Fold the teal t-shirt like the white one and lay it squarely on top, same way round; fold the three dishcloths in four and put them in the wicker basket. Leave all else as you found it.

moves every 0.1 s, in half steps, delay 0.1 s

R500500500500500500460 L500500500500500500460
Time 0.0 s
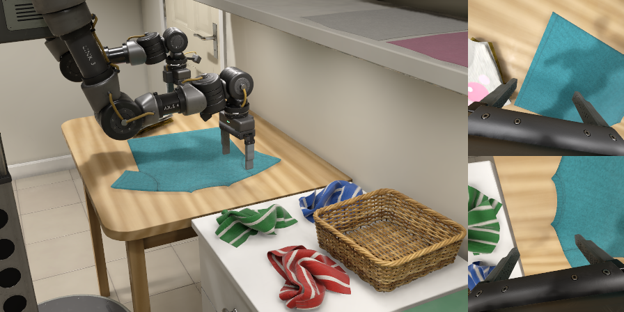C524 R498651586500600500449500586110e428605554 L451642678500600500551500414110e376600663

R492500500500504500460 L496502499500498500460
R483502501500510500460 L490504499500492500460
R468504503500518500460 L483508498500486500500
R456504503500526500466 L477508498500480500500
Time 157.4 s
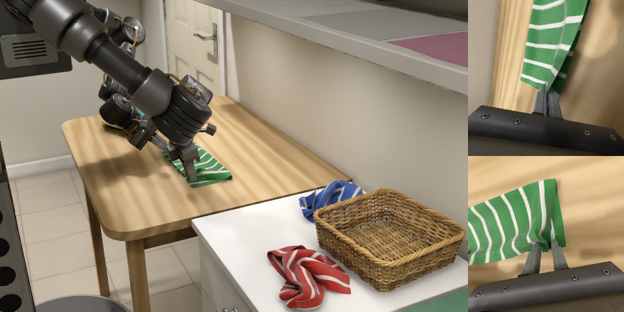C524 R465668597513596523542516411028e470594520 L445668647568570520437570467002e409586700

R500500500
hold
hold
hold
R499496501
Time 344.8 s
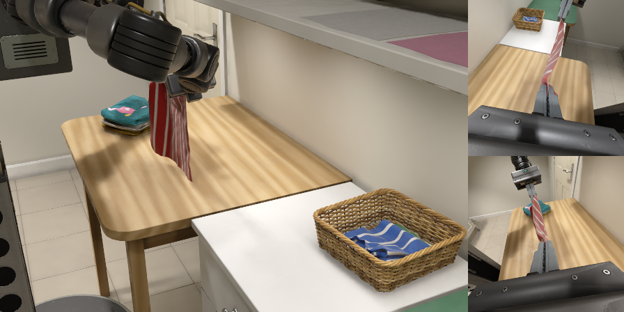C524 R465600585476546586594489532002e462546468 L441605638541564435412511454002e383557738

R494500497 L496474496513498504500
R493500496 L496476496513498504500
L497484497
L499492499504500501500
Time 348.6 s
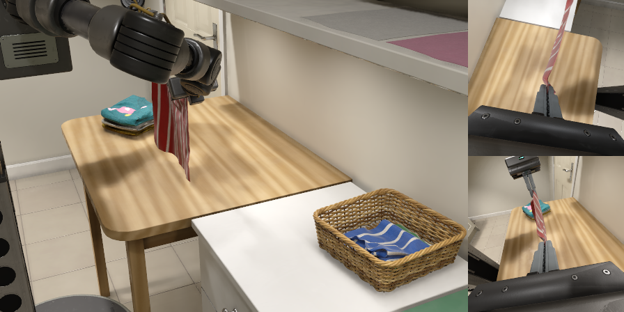C524 R466602585476546586594489532002e463546469 L442602640533586460411513456002e405534727

hold
hold
hold
hold
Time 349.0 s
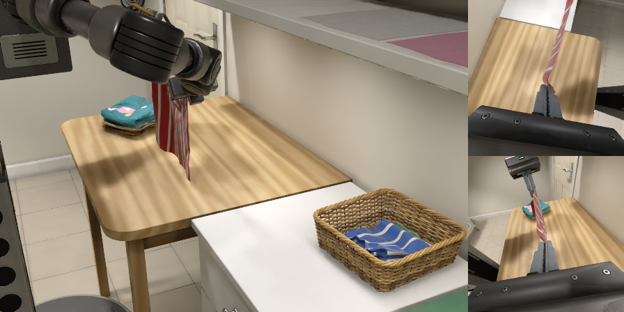C524 R466602585476546586594489532002e463546469 L442602640533586460411513456002e405534727

R501500501 L500502500
R507506504 L507506501500498494500
R513512507501502499500 L514510505500498492500
R520518511 L523516510499496486500
R529522513501502499500 L532520513498496482500
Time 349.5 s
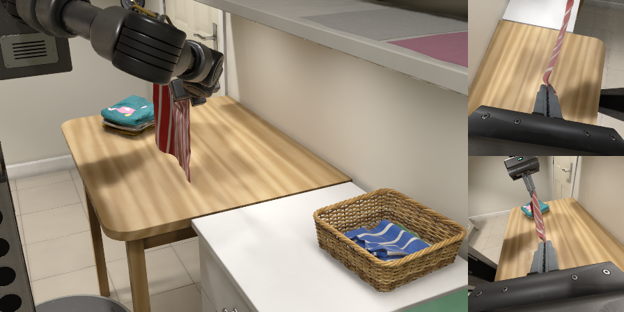C524 R468603586477545586594488531002e464547470 L443604641536584461412517455002e405536728

R535526516503502497500 L536524514496496477500
R536530517503502497500 L537526518498496476500
R535532516503502497500 L536530520505494477500
R535534516 L536532520513492480500
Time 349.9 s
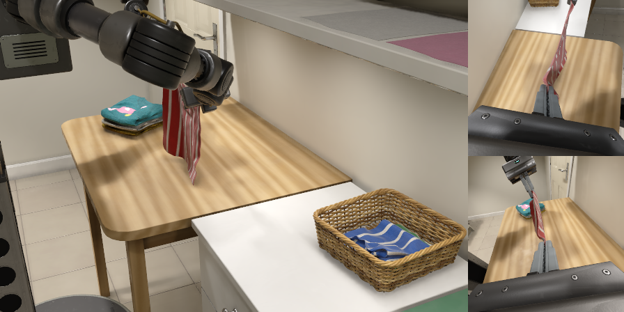C524 R475609589478544587594487530002e467550474 L451609644549578461417529452002e399546731

R535534516 L536532517519490482500
R533534514499502499500e521514530 L537534516522490485500
R533534514e519512529 L536534517523488484500
R533534514e518512528 L535536519523488484500
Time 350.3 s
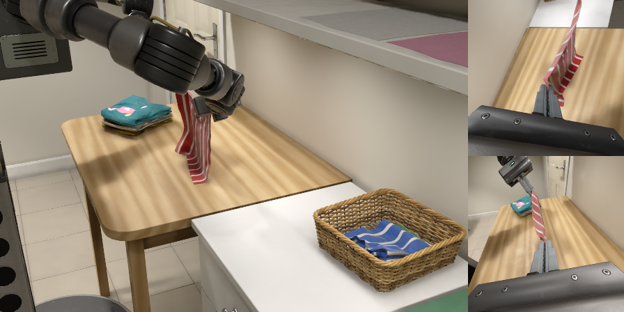C524 R481615592479544587594486530002e470554479 L458616648560575474424544452002e401553728

R532536516 L533536520523490484500
R530536514500502497500 L533536520523490484500e516532474
R532536513 L533536520525490485500
R532534513499500499500 L535536519524490489500
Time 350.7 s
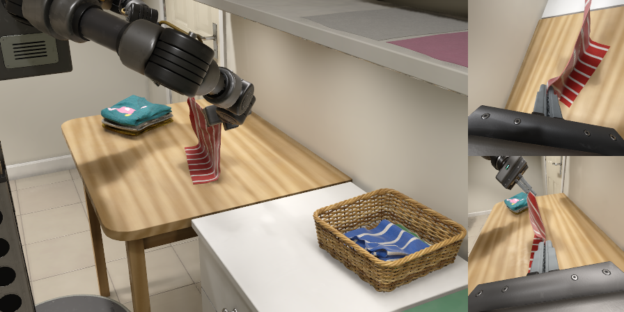C524 R488623595480544587594485529002e474557485 L465623652570571491433560455002e405560723

R533534514499500499500 L533534520522490494500
R533534514 L533534520521490501500
R532534516497502497500 L532536519521490503500
R533534514 L532536519523490505500
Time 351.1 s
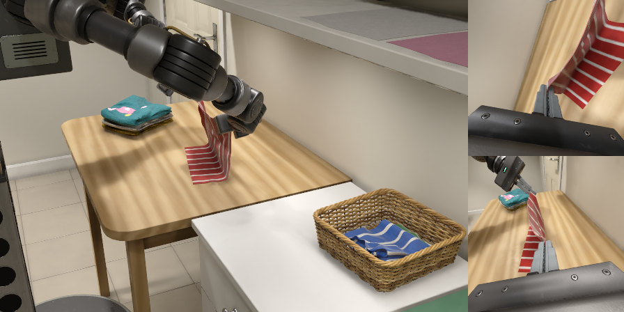C524 R495630598480545587594484529002e477561491 L472630655572569506438568461002e409564716

R533534514 L532536519523490505500
R532534513497500500500 L532534519521490503500
R529530513 L529532519521490503500e527516451
R526528513 L525530518519492504500e521514454
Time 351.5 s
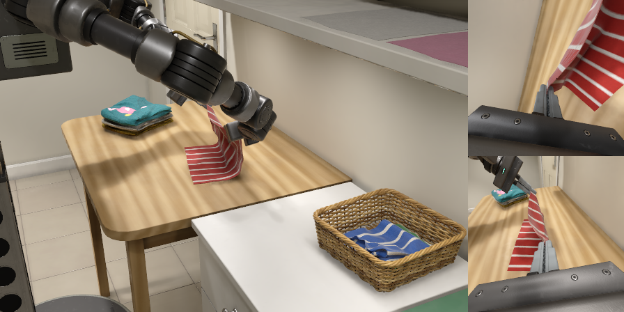C524 R501636601481547586594485529002e479565498 L478637659569569521438571467002e415568707

R522524512499502499500 L520524513516494504500e518510463
R516518507 L513518509511494502500
R509508503499500499500 L507508504
L503504503503498500500
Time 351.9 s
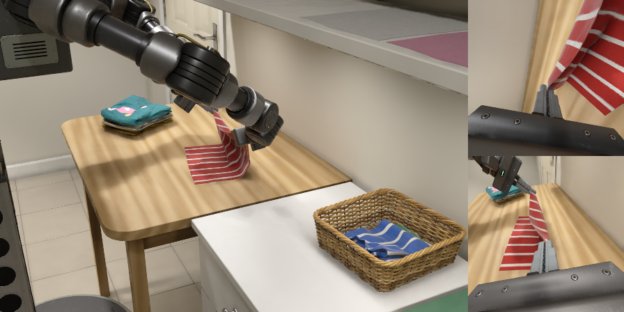C524 R505641603481548586594484529002e480568504 L482642661566568531438573472002e419571699

R499500501
hold
hold
hold
R493500496500502497500 L497500500501504501500
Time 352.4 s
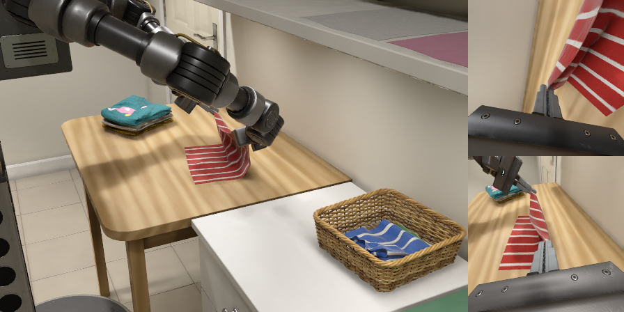C524 R505641603481548586594484529002e481568505 L482642662566568532438573472002e420571698

R486500495 L494502500502506504500
R474500492501504493500 L490506502503510508500
R469500490501504490500 L486508501505512510500
R464504489500506489500 L485510502505514510500
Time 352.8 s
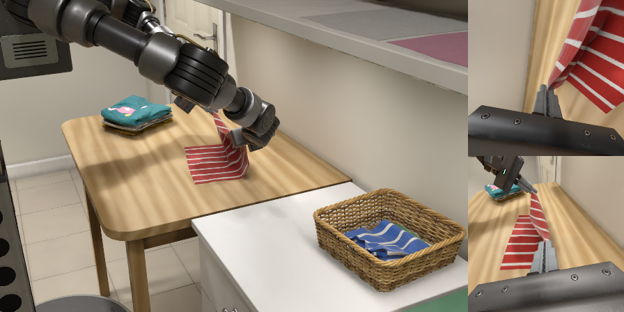C524 R503641602484548586594482528002e479568502 L481642662565570530435572475002e420570699

R463506487500506489500 L482510502505514513500
R460508490501506490500 L482512502505514513500
R461508489501504490500 L482514499505514513500
R461512491501502490500 L480514498503512508500
